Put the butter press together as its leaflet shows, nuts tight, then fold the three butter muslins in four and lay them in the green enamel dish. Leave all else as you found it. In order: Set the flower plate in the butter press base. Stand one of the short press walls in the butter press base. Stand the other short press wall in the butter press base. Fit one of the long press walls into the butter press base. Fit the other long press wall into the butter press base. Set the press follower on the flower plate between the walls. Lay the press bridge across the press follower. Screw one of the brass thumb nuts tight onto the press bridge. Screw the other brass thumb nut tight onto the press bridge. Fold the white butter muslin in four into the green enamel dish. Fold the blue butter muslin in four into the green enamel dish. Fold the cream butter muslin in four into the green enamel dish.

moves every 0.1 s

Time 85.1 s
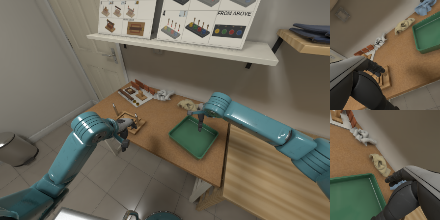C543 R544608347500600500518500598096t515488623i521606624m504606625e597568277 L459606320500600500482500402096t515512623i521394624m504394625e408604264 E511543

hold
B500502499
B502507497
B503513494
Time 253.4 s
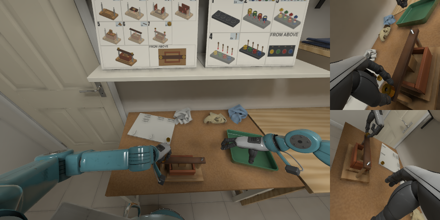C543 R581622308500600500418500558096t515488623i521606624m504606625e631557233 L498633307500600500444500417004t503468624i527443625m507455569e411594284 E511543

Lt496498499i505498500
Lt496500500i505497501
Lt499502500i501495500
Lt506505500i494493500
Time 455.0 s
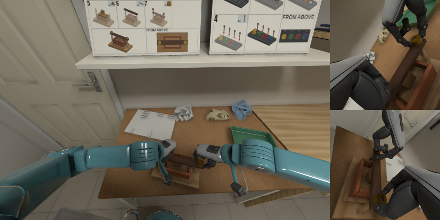C543 R537619297500600501426499567013t515526625i515565626m506544569e622566251 L503620304501600501444501417000t521456580i517452624m506456575e418594288 E511543

Rt502495500i499505500
Rt498496500i501504500 Li498485504
Rt491499500i508501500
Rt484504500i514496500 Li498488503
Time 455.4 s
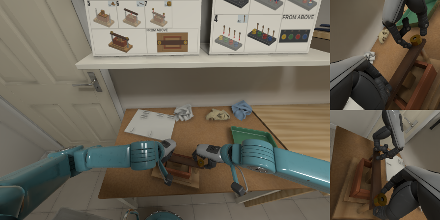C543 R537618297500600500426500567019t511523625i520569626m506544569e622566251 L503620304501600501444501417000t521456580i517452624m506456575e418594288 E511543

Rt484508500i516492500 Li498489503
Rt490509499i510492499 Li498491503
Rt499510500i501491499 Li499492503
Rt506511499i495490498 Li499493502
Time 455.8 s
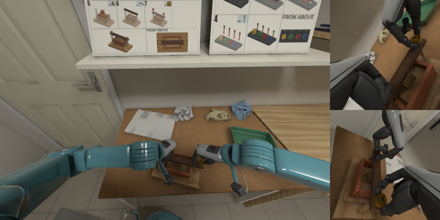C543 R537618297500600500426500567004t499533625i531559626m506544569e622566251 L503620304501600501444501417000t521456580i517453624m506456575e418594288 E511543

Rt508510499i493489497 Li499495502
Rt509506499i495493498 Li499495502
Rt509505500i495493498 Li499495502
Rt510505499i494494497 Li499497501
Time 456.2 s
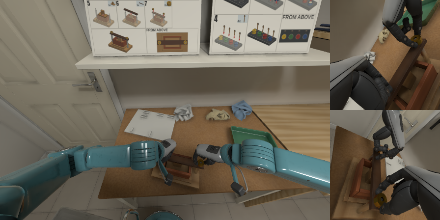C543 R537618297500600500426499567004t502533625i529559626m506544569e622566251 L503620304501600501444501417000t521456580i518454624m506456575e418594288 E511543

Rt511505499i493494497 Li499496501
Rt512506498i493494497 Li500497501
Rt512507498i492493497
Rt512508497i493492497 L498511497
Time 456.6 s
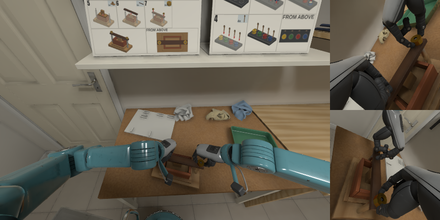C543 R537619297500600500426499567011t509528625i520564626m506544569e622566251 L503620304501600501444501417000t521456580i518454624m506456575e418594288 E511543

Rt511510497i495491497 Li499498501
hold
Rt503498500i498502500 Li500499500
Rt501495500i498505500 Li499496500
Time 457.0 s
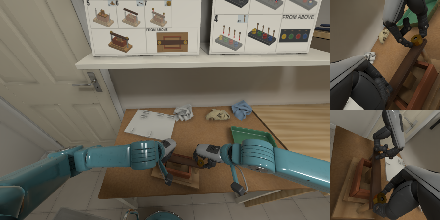C543 R537619297500600501426499567014t516526625i515566626m506544569e622566251 L503620304501600501444501417000t521456580i518455623m506456575e418594288 E511543

Rt500495500i499504500 L498512497i499497500
Rt494497500i505502500 Li499495501
Rt487502500i512498500 Li500498501
Rt483507500i516494500 Li500500501
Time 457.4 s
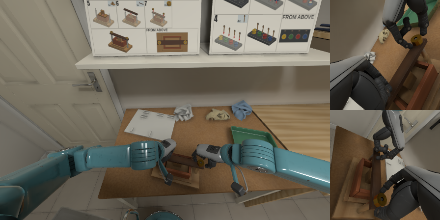C543 R537618297500600500426500567018t507523625i523568626m506544569e622566251 L503620304501600501444501417000t521456580i518454623m506456575e418594288 E511543

Rt487509500i513492500 L498511497i499497502
Rt495509499i505491499 Li500503499
Rt504511499i497490498 Li500503499
Rt508511499i493489497 Li501504499
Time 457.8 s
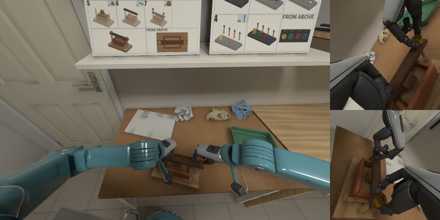C543 R537619297500600500426500567002t500534625i530558625m506544569e622566251 L503620304501600501444501417000t521456580i518456623m506456575e418594288 E511543

Rt509506500i494492498 Li501504499
Ri495493498 L498512496i501506497
Rt510504500i495494498 Li500503498
Rt510505499i494494497
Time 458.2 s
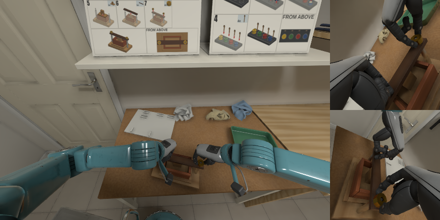C543 R537618297500600500426499567004t503532625i528559626m506544569e622566251 L503621304501600501444501417000t521456580i519460621m506456575e418594288 E511543

Rt511505498i493494497 Li500499500
Rt512506498i493493497 L498511496i500500501
Rt512507497i493492497
Rt511509497i493491497
